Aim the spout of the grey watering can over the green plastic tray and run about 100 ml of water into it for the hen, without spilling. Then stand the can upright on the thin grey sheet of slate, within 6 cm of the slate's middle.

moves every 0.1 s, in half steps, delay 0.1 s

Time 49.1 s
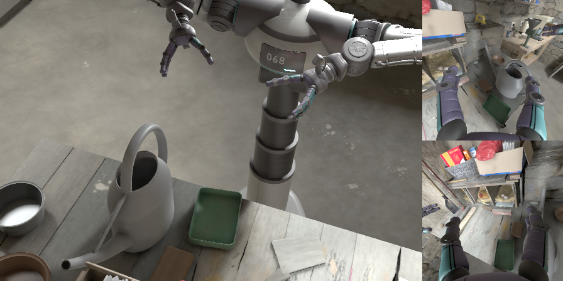C547 R490663454514533407403523493083t500450596i508549597m492549597e455661540 L538670438414529458456497590083t500550596i508451597m492451597e630653463

hold
R498502502t500504500i500496500m500496500
R494504501498498500500t500505500i500495500m500495500
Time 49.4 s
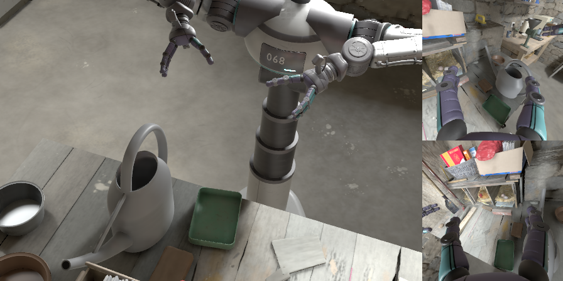C547 R490663454514533407403523493083t500450596i508549597m492549597e455661540 L538670438414529458456497590083t500550596i508451597m492451597e630653463

R481514502494496501500
R468526505489494502500t500504500i500496500m500496500
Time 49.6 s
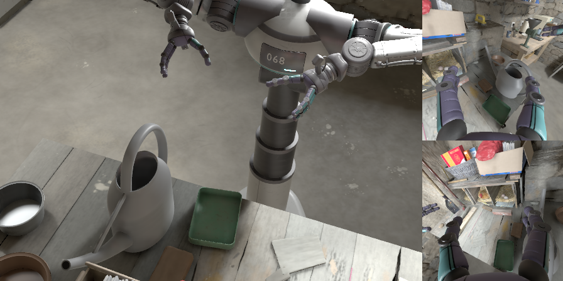C547 R489663454515532407403523492079t500454596i508545597m492545597e455662540 L538670438414529458456497590083t500550596i508451597m492451597e630653463

R453542508483492502500t500504500i500496500m500496500
R440556511477492503500t500503500i500501500m500501500
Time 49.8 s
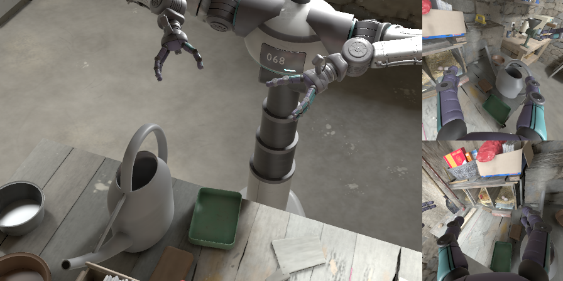C547 R484667455517528406403522488075t500456596i508543597m492543597e453667543 L538670438414529458456497590083t500550596i508451597m492451597e630653463

R437566517472494504500t500513502i500490502m500490502
R440572520469498503500t500499500i500499500m500499500
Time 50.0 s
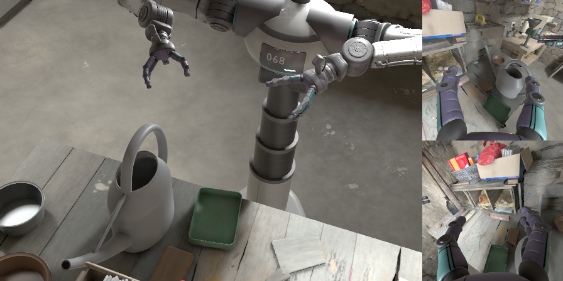C547 R477674456520519404403519484072t500459596i508542597m492542597e453676548 L538670438414529458456497590083t500550596i508451597m492451597e630653463

R448576521466506505500t500504501i500496501m500496501
R458576525468512507500t500521498i500483500m500483500
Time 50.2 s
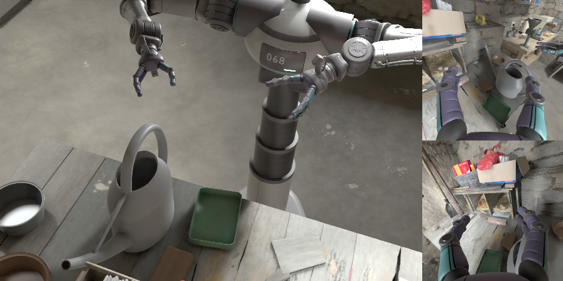C547 R471682458519507402403516482065t500462597i508538598m492538598e454685553 L538670438414529458456497590083t500550596i508451597m492451597e630653463

R470576532470516506500t500498499i500502499m500502499
R484576535470520506500t500508499i500494499m500494499
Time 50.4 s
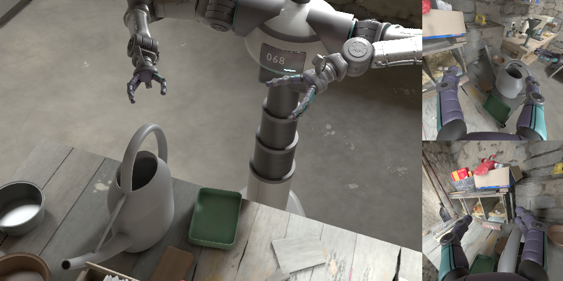C547 R467690462514496401402511485048t500472598i508531599m492531599e456693558 L538670438414529458456497590083t500550596i508451597m492451597e630653463

R497576542474524509500t500486498i500510498m500510498
R505578550477528509500
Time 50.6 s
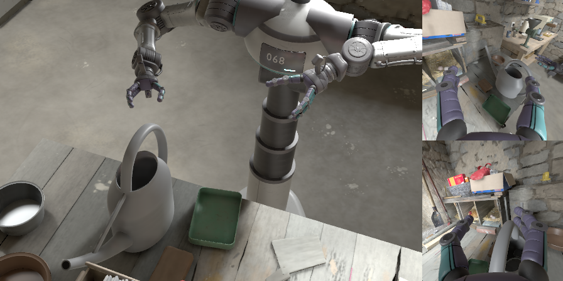C547 R465698466506485401401508492052t500469597i508533598m492533598e463707562 L538670438414529458456497590083t500550596i508451597m492451597e630653463

R513574554482530506500t500490499
R517568553489528506500
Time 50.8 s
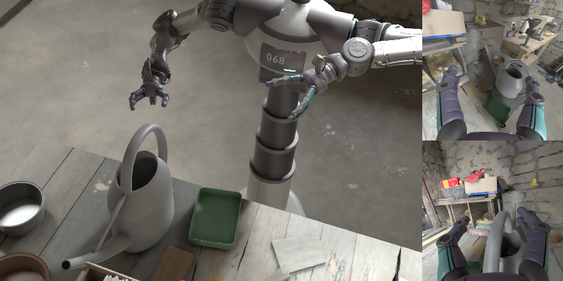C547 R466707471496477403400504503065t500462596i508538597m492538597e474718567 L538670438414529458456497590083t500550596i508451597m492451597e630653463

R522564550490524506500e566512537
R524568548493524505500e535486536
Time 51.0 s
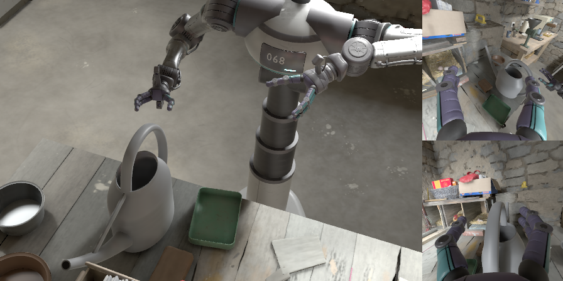C547 R468714477487473405401502513069t500459596i508540597m492540597e485724571 L538670438414529458456497590083t500550596i508451597m492451597e630653463

R524572548497530503500e522484529
R526562541502526502500e514490519
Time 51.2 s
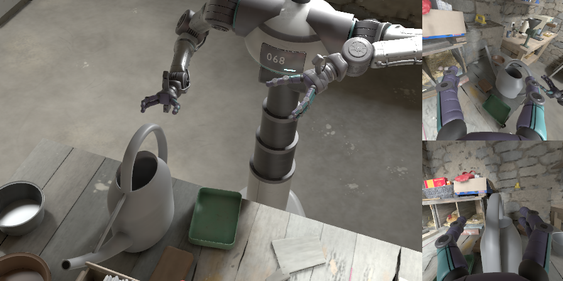C547 R471721482478470407403502522070t500459596i508540597m492540597e489722575 L538670438414529458456497590083t500550596i508451597m492451597e630653462

R522546529502520502500e508496510
R515530516502512502500e503498503
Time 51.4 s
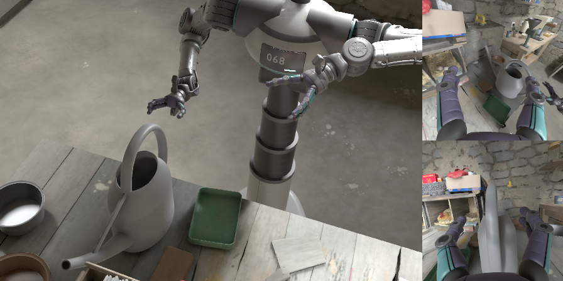C547 R474728487470471409405501531070t500459596i508540597m492540597e491721577 L538670438414529458456497590083t500550596i508451597m492451597e630653463

R509516506
R503504503500502500500
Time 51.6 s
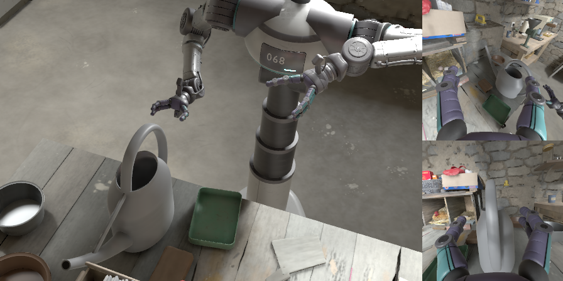C547 R475731488467471410406500535070t500459596i508540597m492540597e492721578 L538670438414529458456497590083t500550596i508451597m492451597e630653463

R502500500
hold
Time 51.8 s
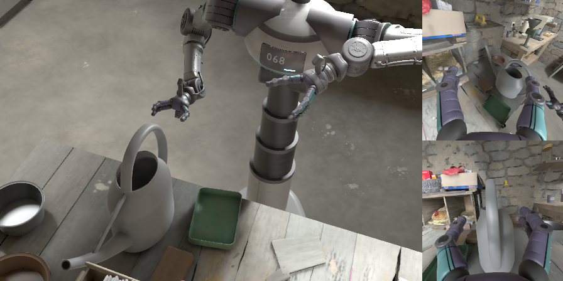C547 R475731488466471411407500536070t500459596i508540597m492540597e492721578 L538670438414529458456497590083t500550596i508451597m492451597e630653462

hold
R499500496t500503500i500498500m500498500e487500495
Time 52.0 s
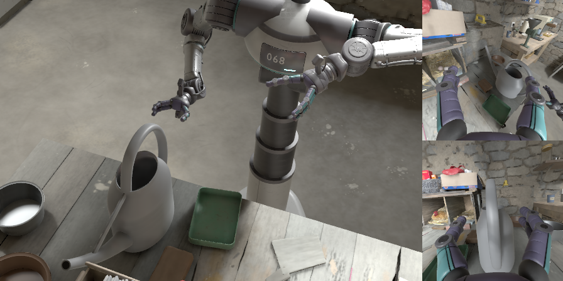C547 R475731488466471411407500535070t500459596i508540597m492540597e492721578 L538670438414529458456497590083t500550596i508451597m492451597e630653462

R496502489498500502500t500506500i500495500m500495500e480504487
R491506476496500501500i500495500m500495500e479514475
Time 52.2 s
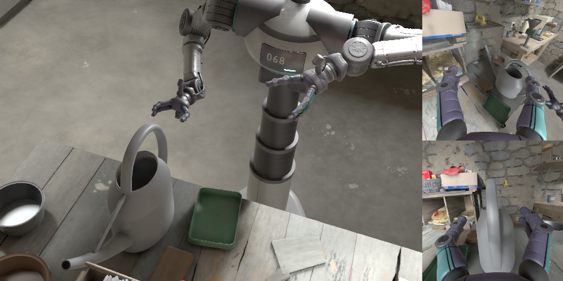C547 R475731488466471411406500535068t500460596i508539597m492539597e491721577 L538670438414529458456497590083t500550596i508451597m492451597e630653463

R488510463494498501500i500495500m500495500e474520461
R483514449491498502500i500495500m500495500e467526446
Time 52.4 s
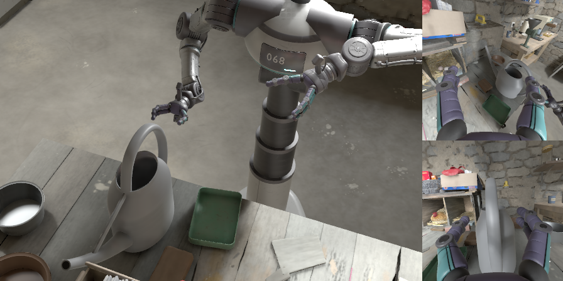C547 R474732484467469411406500535061t500464596i508536597m492536597e489723575 L538670438414529458456497590083t500550596i508451597m492451597e630653463

R480516440491500504500t500501500e463526435
R480514440491500504500t500502500e466522433
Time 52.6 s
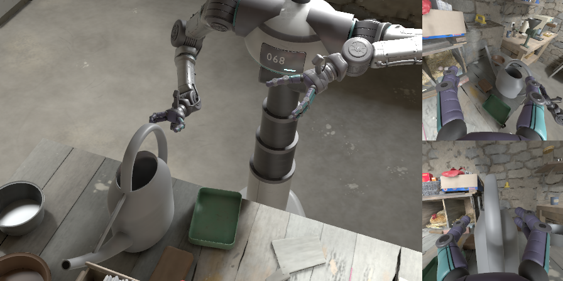C547 R472734478467465412406500535057t500464596i508533597m492533597e485725569 L538670438414529458456497590083t500550596i508451597m492451597e630653462

R481512447493500503500t500503500e476518441
R485508458495500503500t500504500i500495500m500495500
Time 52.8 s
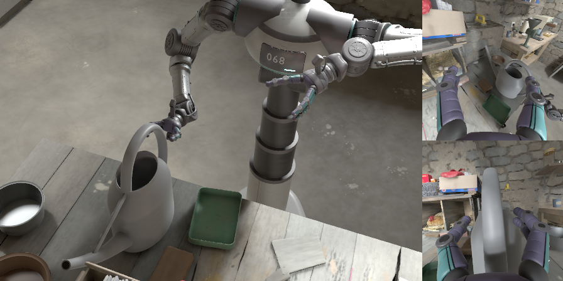C547 R470735472468462413406500535055t500465596i508532597m492532597e482728561 L538670438414529458456497590083t500550596i508451597m492451597e630653462

R490504471t500516499i500486499m500486499
R494502482498500500500t500501500i500501500m500501500
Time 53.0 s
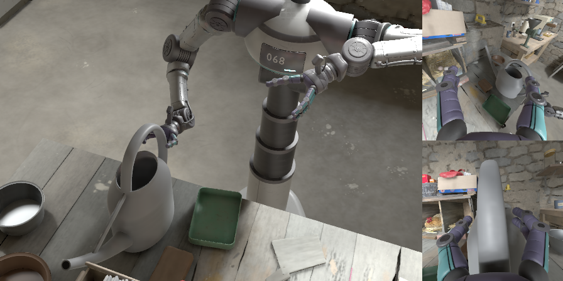C547 R468736468468460414406500535050t500468596i508529597m492529597e480730556 L538670438414529458456497590083t500550596i508451597m492451597e630653463

R498502491i500504500m500504500
hold
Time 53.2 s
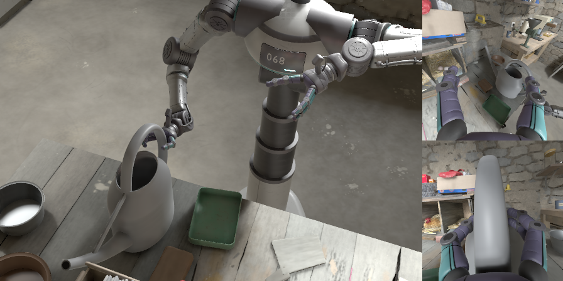C547 R468736466468459414406500535041t500473596i508526597m492526597e480731554 L538670438414529458456497590083t500550596i508451597m492451597e630653463

hold
hold
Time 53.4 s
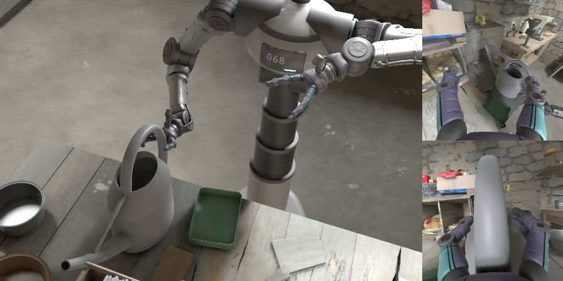C547 R468736466468459414406500535050t500469596i508530597m492530597e480731554 L538670438414529458456497590083t500550596i508451597m492451597e630653463

Rt500507500i500494500m500494500
Rt500511500i500480500m500480500
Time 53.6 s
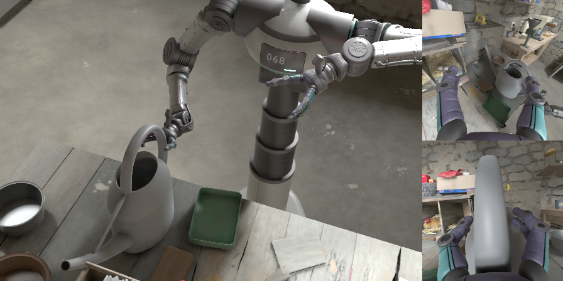C547 R468736466468460414406500535051t500468596i508531597m492531597e480731554 L538670438414529458456497590083t500550596i508451597m492451597e630653463

Ri500474497m500474497
Ri500472490m500472490
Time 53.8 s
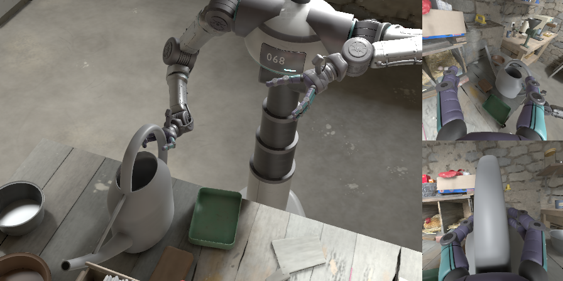C547 R468736466468460414406500535034t500476596i508521597m492521597e480731554 L538670438414529458456497590083t500550596i508451597m492451597e630653463

Ri500474487m500474487
Ri500479484m500479484
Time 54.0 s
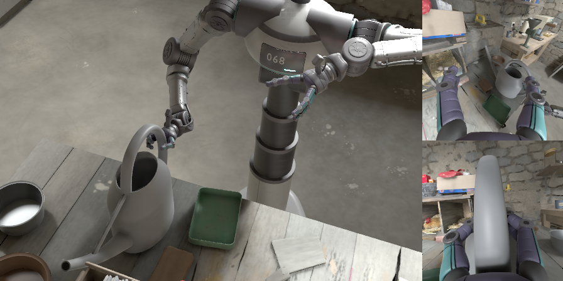C547 R468736466468460414406500535013t500479596i508503592m492503592e480731554 L538670438414529458456497590083t500550596i508451597m492451597e630653463

Ri500486485m500486485
Ri500492487m500492487
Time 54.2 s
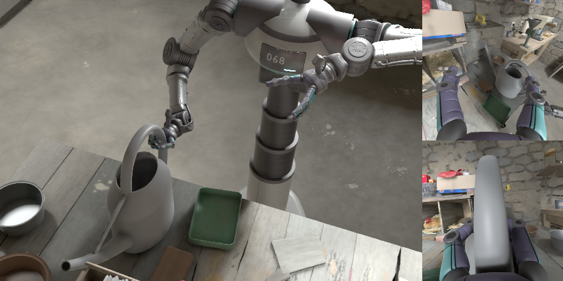C547 R468736466468460414406500535000t500479596i508491583m492491583e480731554 L538670438414529458456497590083t500550596i508451597m492451597e630653463

Ri500496488m500496488
Ri500499489m500499489
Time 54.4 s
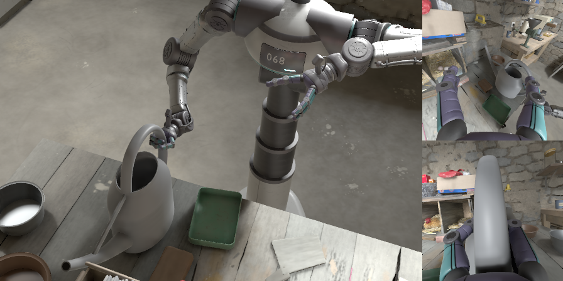C547 R468736466468459414406500535000t500479596i508486575m492486575e480731554 L538670438414529458456497590083t500550596i508451597m492451597e630653463

Ri500500489m500500491
R500500500i500500489
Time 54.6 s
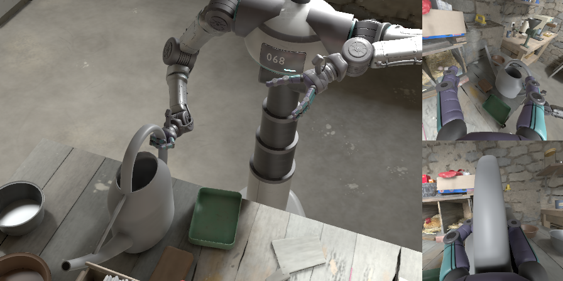C547 R468736466468460414406500535000t500479596i508486569m492485568e480731554 L538670438414529458456497590083t500550596i508451597m492451597e630653463

Rt500506500i500501489
Rt500520497i500501489
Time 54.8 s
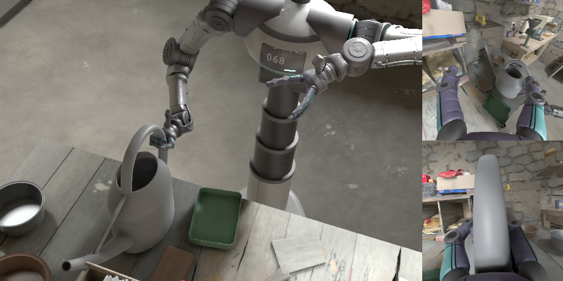C547 R468736466468460414406500535000t500480596i508486565m492486565e480731553 L538670438414529458456497590083t500550596i508451597m492451597e630653463

Rt500524493i500501489
Rt500519493i500500490
